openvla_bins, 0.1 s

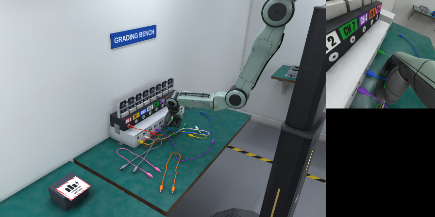R 28 121 1610, -38 85 36, 59 -8 80, 11, tips 22 35 129, 24 78 130, 8 52 90, -13 48 80. Base. Camera 860, 2 -90 -45

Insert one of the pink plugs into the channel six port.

129 124 112 129 111 119 25 128 128 128 128 128 128 128 128 128 128 128 128 128 128 128
